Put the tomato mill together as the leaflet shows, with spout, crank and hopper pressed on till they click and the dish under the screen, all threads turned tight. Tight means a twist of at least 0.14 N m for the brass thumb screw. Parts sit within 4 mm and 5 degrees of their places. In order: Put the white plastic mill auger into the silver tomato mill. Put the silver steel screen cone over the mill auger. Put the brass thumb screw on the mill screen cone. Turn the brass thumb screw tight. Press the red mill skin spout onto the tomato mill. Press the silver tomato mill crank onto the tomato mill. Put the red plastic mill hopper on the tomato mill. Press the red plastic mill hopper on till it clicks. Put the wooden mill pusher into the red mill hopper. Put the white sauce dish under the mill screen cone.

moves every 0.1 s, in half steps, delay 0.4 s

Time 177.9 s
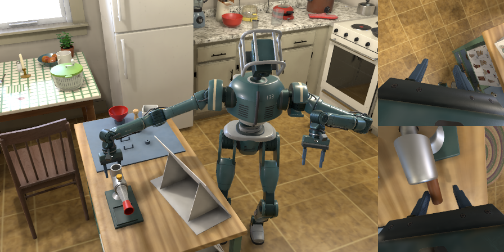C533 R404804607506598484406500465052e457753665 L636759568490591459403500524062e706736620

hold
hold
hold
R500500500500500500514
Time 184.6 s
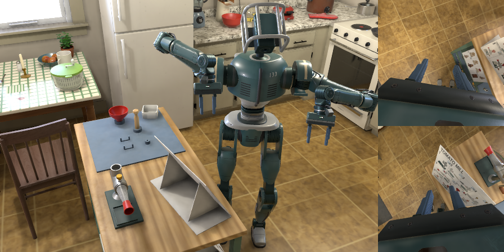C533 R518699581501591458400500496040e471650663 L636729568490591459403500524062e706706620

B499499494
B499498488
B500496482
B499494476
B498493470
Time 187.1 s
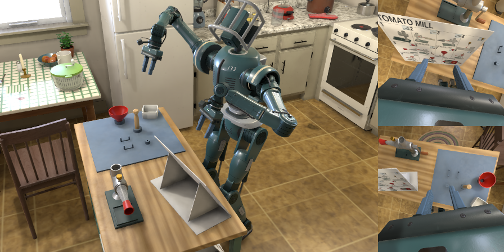C533 R443699691469591472433500574040e475650775 L509729592462591482457500590062e598706571

B495483420
B495483422
B495484425
B496485428
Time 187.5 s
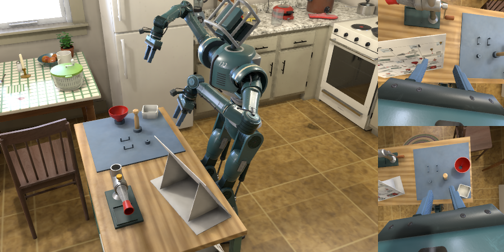C533 R442699731463591481454500589040e495650805 L481729618459591492481500598062e561706576

B496485430
B496486434
B497487439
B497488443
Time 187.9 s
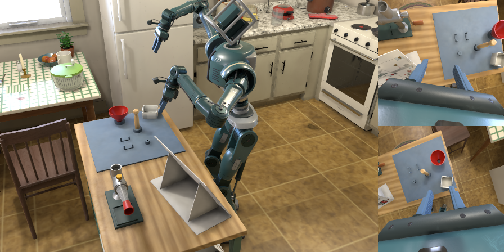C533 R450699767459591490476500597040e519650827 L461729649458591502505500600062e529706589

B497489447
B497490453
B498491458
B498492463
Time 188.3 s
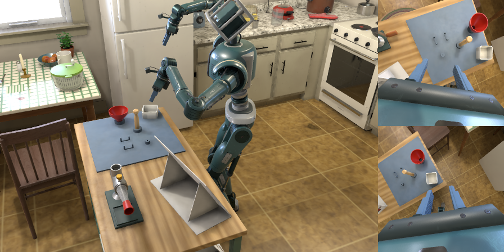C533 R464698795458591498496500600040e543650841 L451729677459591510524500597062e505706605

B498493469
B499494474
B499496479
B499497486
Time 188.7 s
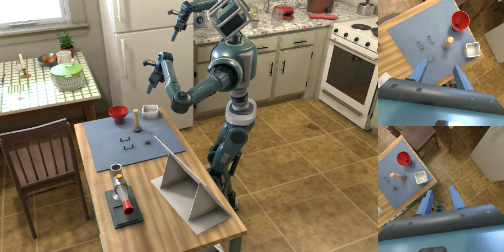C533 R476698813458591504510500599040e563650847 L447729698461591516538500593062e490706620

B500498492
hold
hold
hold
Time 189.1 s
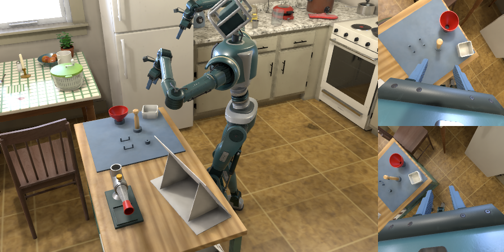C533 R484699822459591507517500598040e574650850 L446729709462591519544500590062e482706630

hold
hold
hold
L471530525498514500468
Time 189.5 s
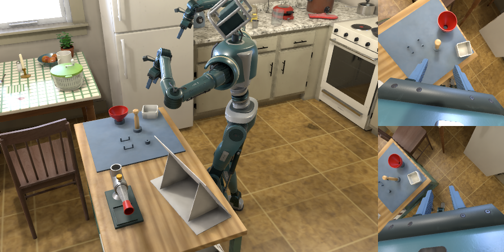C533 R484698823459591508518500598040e575650850 L446729710462591519545500589062e481706631

L443560549494530501500
L431572558492534502500
L431572558492534502500
L432572556494536501500
L430572556494536501500
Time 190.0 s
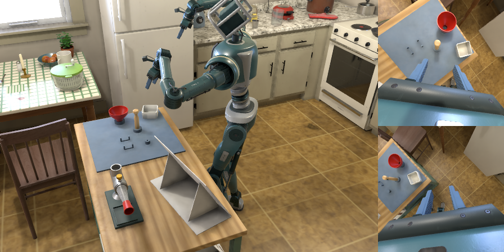C533 R485698823459591508518500598040e575650850 L444732712463591521549500587058e480707633

L431572558495536503500
L433572558495534503500
L430570556493534504500
L434566553493534504500
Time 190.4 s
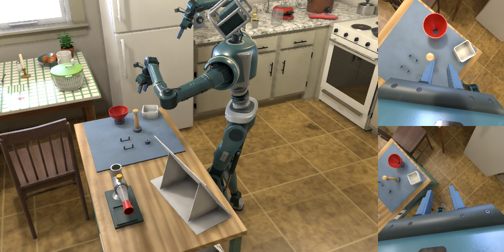C533 R485698823459591508518500598040e575650850 L429748725469592524570505571030e474714644

L448552542497526503500
L467534528498516502500
L483516514498508502500
hold
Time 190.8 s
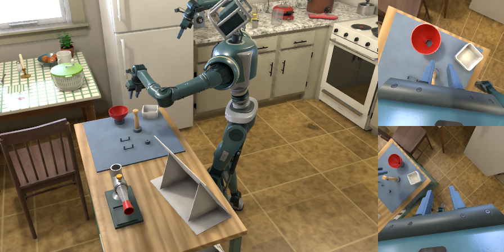C533 R485698823459591508518500598040e575650850 L412766739476593527588509547030e467720665

hold
hold
hold
hold
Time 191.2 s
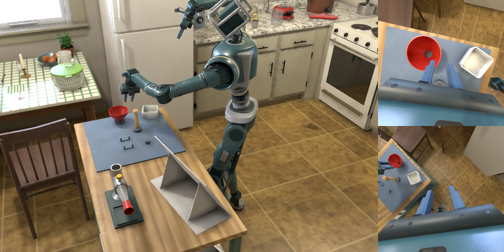C533 R485698823459591508518500598040e575650850 L406772744479594528592510537030e467721671

hold
L498516500
L496534501
L495556503
L491566506
L490566512
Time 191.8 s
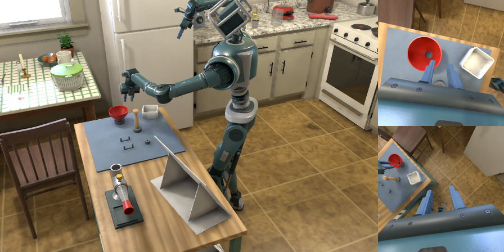C533 R485698823459591508518500598040e575650850 L406772744478593528592511537030e466721671

L489554515
L490540512
L492528508
L497516505
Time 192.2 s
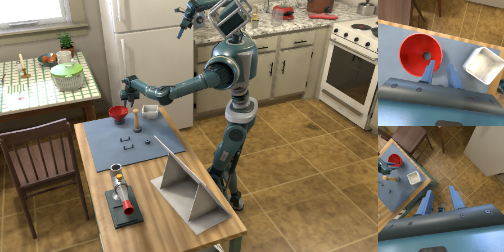C533 R485698823459591508518500598040e575650850 L405785745478594528592510537030e468725674

hold
hold
L500498498500500500470
hold
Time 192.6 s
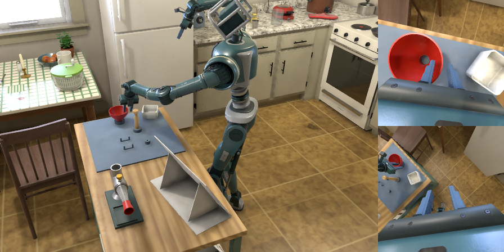C533 R485698823459591508518500598040e575650850 L403793747478594528592510537030e468728681

hold
L500500500
hold
hold
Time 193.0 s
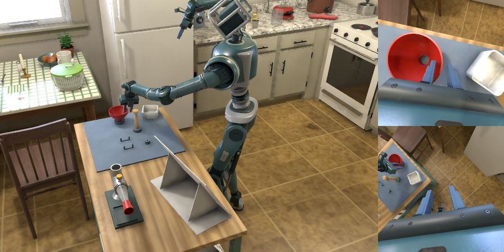C533 R485698823459591508518500598040e575650850 L403793747478593528592510537022e469729681

hold
hold
L501470496
L502442483500496500500
L506436441500484500500
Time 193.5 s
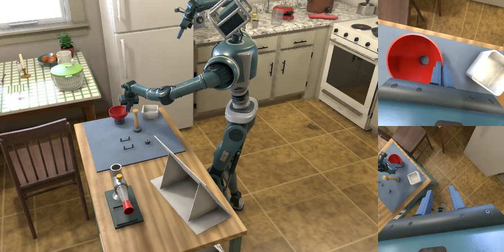C533 R485698823459591508518500598040e575650850 L403793747478593528592510537003e469729681

L510444404500472500500
L512448387500466500500
L516452384500466498500
L515454382500466498500
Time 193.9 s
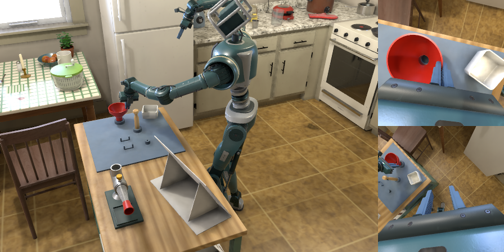C533 R485699823459591508518500598040e575650850 L403785744477593527591510540003e468726678

L513456382502466500500
L513458382502466500500
L515460380500466498500
L515464380500466498500
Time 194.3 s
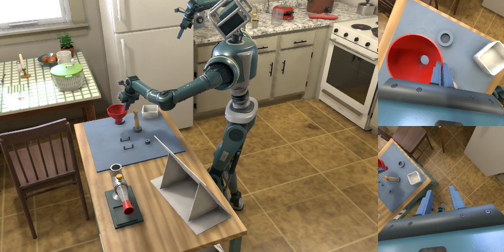C533 R485698823459591508518500598040e575650850 L406774719471593521579511561003e471722655

L516464378500464498500
L517466380500464500500
L515468380500464500500
L514470376500464498500
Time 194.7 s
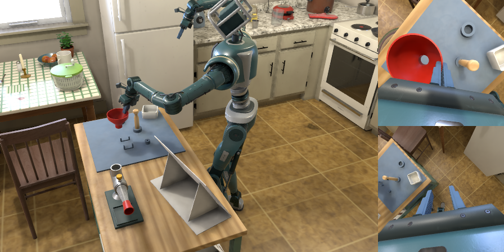C533 R485698823459591508518500598040e575650850 L409764693467593513560510579003e479716636

L516470378500466498500
L516470376498466500500
L517472380498464500500
L516476376500464500500
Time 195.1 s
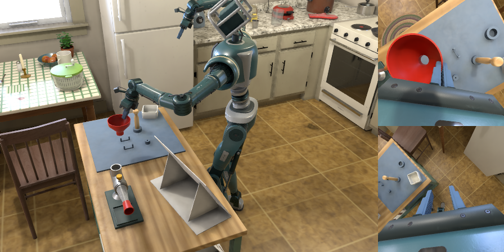C533 R485698823459591508518500598040e575650850 L413757666464593504536510593003e491710622

L516480376500464500500
L516482378500464500500
L518482375500464498500
L517484373498464498500
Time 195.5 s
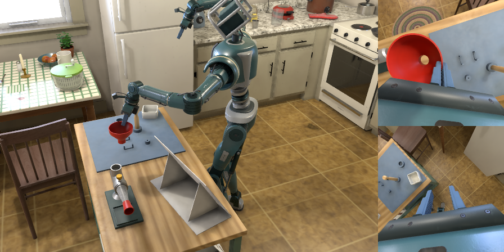C533 R485698823459591508518500598040e575650850 L416750639465593494510510599003e503703613

L517488380498464500500
L514490407498472500500
L510494441498482500500
L504498471
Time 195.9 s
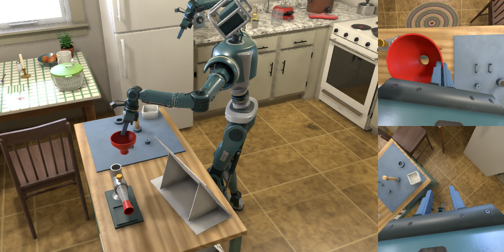C533 R485698823459591508518500598040e575650850 L420746612468594485483510598003e511698609

L500498492500498500500
hold
hold
hold
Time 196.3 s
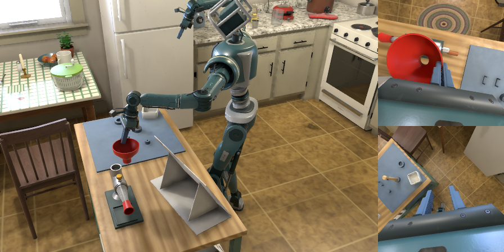C533 R485698823459591508518500598040e576650850 L423745594471593479465511593003e513697608

L500500500
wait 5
L500500498
hold
L500500500
hold
L498500498
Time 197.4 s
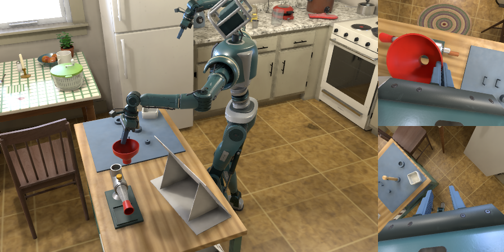C533 R485698823459591508518500598040e575650850 L423744594471593479465510593003e513697608

L487500495
L471500490
L453500482500498498500
L442502476502498498500
L453512482502498498500e440518534
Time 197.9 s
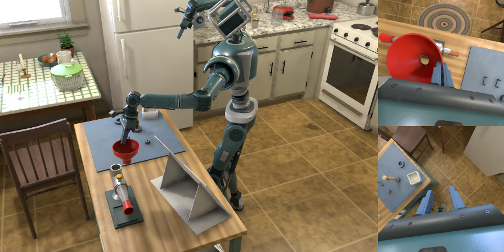C533 R485698823459591508518500598040e575650850 L423745593471594479465510593003e513697608

L471518490
L489516494
L497518497
L500518498
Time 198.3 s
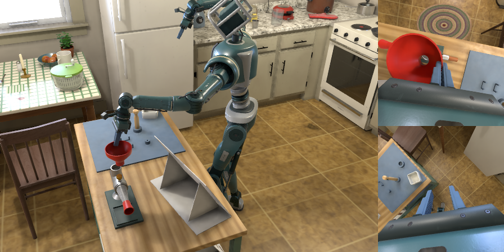C533 R485698823459591508518500598040e576650850 L414745589473594480465509593003e502703614

L500520500
hold
hold
hold
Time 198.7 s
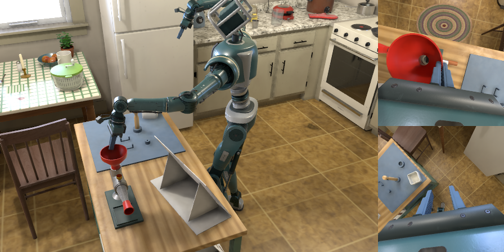C533 R485698823459591508518500598040e576650850 L410749588473594480464510593003e497704617

hold
L498500498500500500513
hold
hold
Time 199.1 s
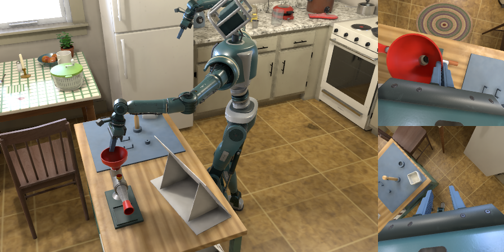C533 R485698823459591508518500598040e575650850 L410752588474594480464509593003e497704617

hold
L502496500498500500540
L502476500500500500540
L503460495500500500540
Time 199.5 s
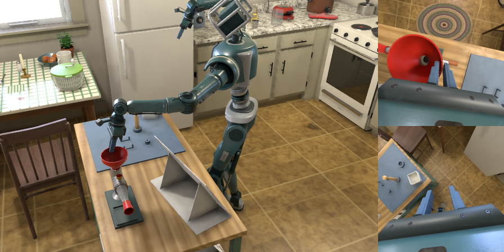C533 R485698823459591508518500598040e575650850 L410751588474595480464509593016e497704617

L507466478505500503540
L513484458507500505540
L516498450509500504540
L514502450509500504540
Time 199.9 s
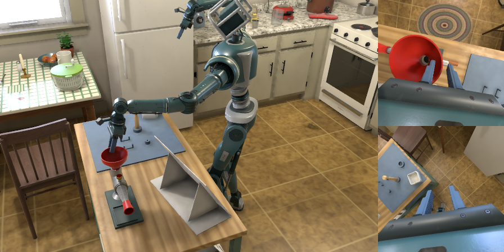C533 R485698823459591508518500598040e575650850 L410749588474594480464510593034e497704617

L510500461507500503534
L505500476504500501528
L504502489
hold
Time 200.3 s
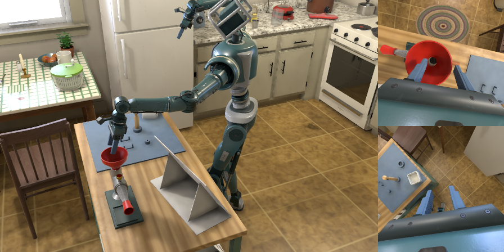C533 R485698823459591508518500598040e575650850 L413745580472595484464505593070e497702616

hold
hold
L500508500
L500516500
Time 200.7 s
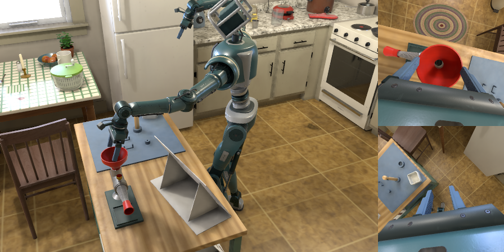C533 R485698823459591508518500598040e576650850 L414745575470595488464500593106e495702618

L500520500
L500524500
L500530498
L498536498
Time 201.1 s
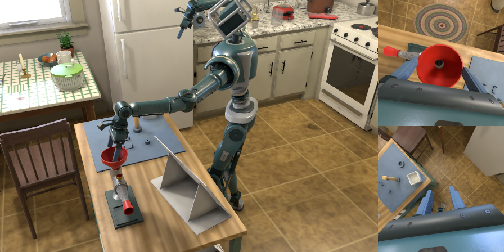C533 R485698823459591508518500598040e575650850 L414746575470595488464500593107e496702618

hold
hold
hold
L500522498
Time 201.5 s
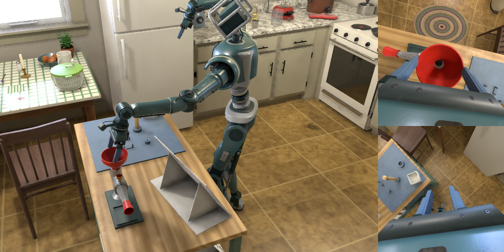C533 R485698824459591508518500598040e575650850 L414747575469594487464501593107e496703617

L500510500
L498498502
L496486509500500498460
L491486526495500497460
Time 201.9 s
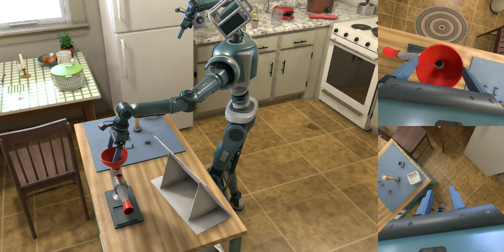C533 R485699824459591508518500598040e575650850 L414747575468594487464501593107e497703617

L489492541493500495460
L486500548491500498460
L487502546491500498460
L489500535495500497460
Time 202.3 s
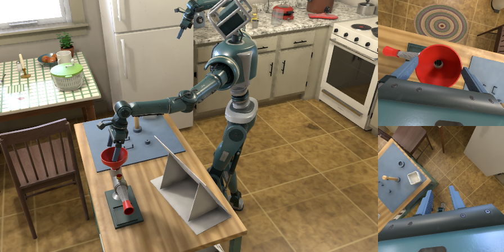C533 R484698823459591508518500598040e575650850 L414745576470595487464502593103e496702617

L493500522498500498460
L497500513498502498460
hold
hold
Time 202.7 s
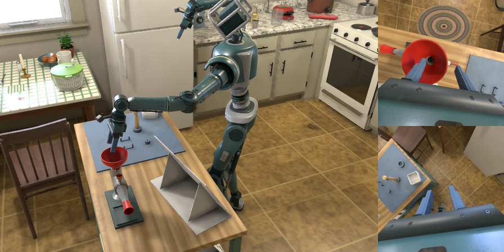C533 R485698823459591508518500598040e575650850 L411745586473594481464509593067e497703616

L500500500500500500484
hold
L500504500
L500516500
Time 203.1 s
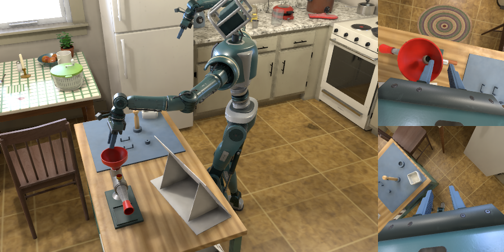C533 R485698823459591508518500598040e575650850 L410744588474594480465510593031e497703617

L500528500
L500534500
L500532498
L500518500
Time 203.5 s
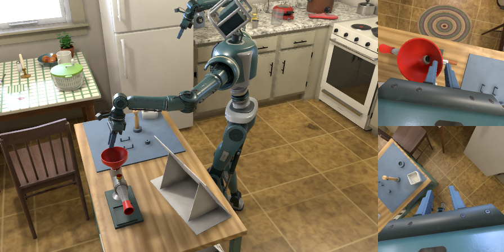C533 R485698823459591508518500598040e575650850 L410746588474594479464510593019e497703617

hold
L500500500
L500500500502500500481
hold
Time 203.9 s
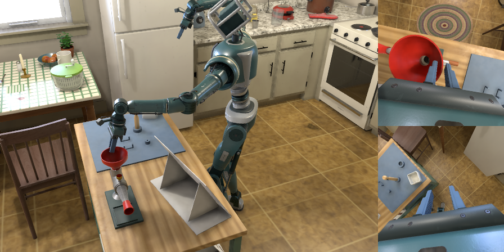C533 R485698823459591508518500598040e575650850 L410752588474594479464510593019e497704616

hold
hold
L500500498
hold
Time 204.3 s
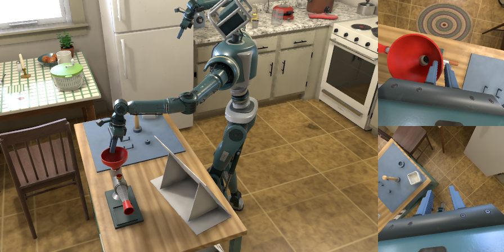C533 R485698823459591508518500598040e576650850 L410752588474594480464510593013e497705617

hold
L500496498
L500494498
hold
L500492498
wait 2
L500496498
L500500498498500502517
hold
L500502500500500500500
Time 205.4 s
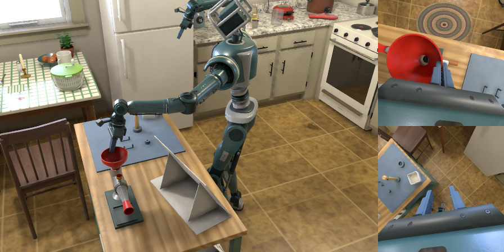C533 R484698823459591508518500598040e576650850 L410752588474595480464510593003e497705617

hold
L500494502
L508470510500502500500
L517446523500504500500
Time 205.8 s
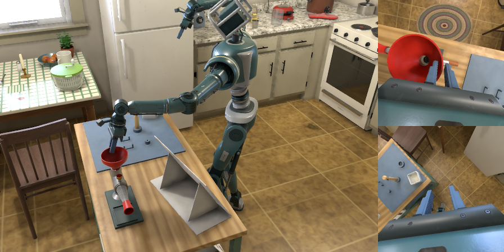C533 R485698823459591508518500598040e575650850 L410752588473594480464510593020e498704616

L521446557498512500500
L519458594494524501500
L517468613492530502500
L515474617494530501500
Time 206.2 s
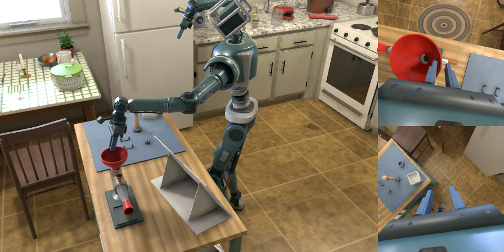C533 R484698823459591508518500598040e575650850 L411748590473594480465510593020e498704616

L517484623496532501500
L516492621498532502540
L515500624501534504500
L515508626501534506500
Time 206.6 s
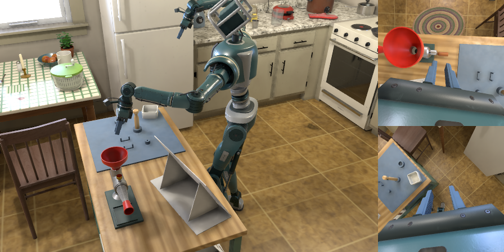C533 R485698823459591508518500598040e575650850 L415738610468593481482514597020e505700612

L515514626503532505500
L515518626505532505500
L515522626508532507500e474510514
L517526625510530506500e473510516
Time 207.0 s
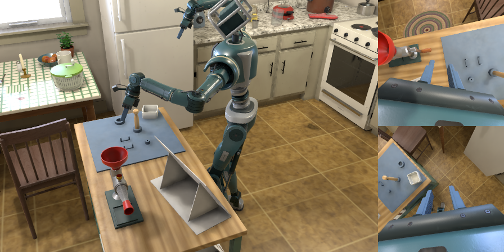C533 R485698823459591508518500598040e575650850 L418737637462591488506516599037e506700611

L516530621510530506500
L516538621511530506500
L515546617513528505500
L517550615516526507500
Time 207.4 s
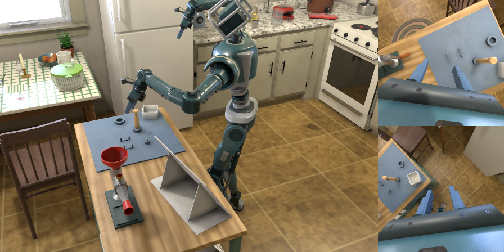C533 R485698823459591508518500598040e575650850 L422741664456590501528513595060e502703614

L517554613516526507500
L517554605515524505500
L512542581513518503500
L507528552509512502500
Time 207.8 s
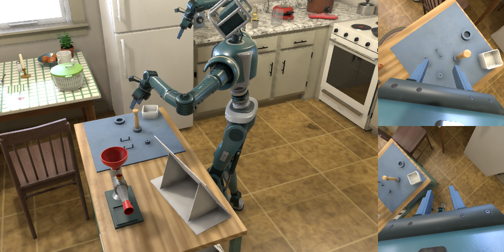C533 R485698823459591508518500598040e575650850 L425750691454587518547507588060e494708619

L506514525
L502504508500502502500
hold
hold
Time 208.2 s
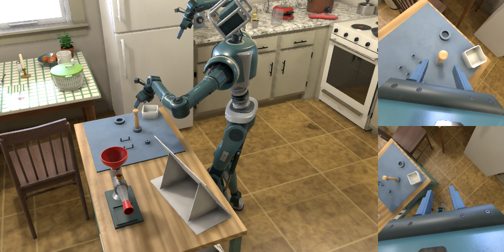C533 R484698823459591508518500598040e575650850 L428761711455583534560500580060e488716626

hold
hold
hold
L492514502
L483530506e492506510
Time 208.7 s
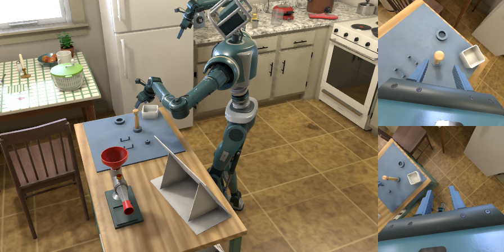C533 R485698823459591508518500598040e575650850 L428762713455582535562500579060e488718627

L476546511
L471554517
L471556519
L473546518
L481534514
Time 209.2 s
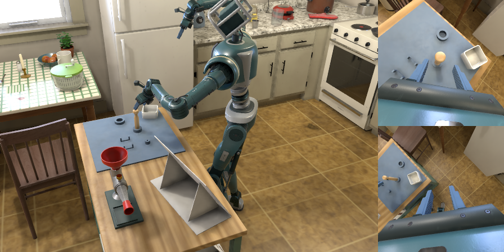C533 R485698823459591508518500598040e576650850 L426766714455582535562500579060e487718628

L488522511
L495512505
hold
L500500500
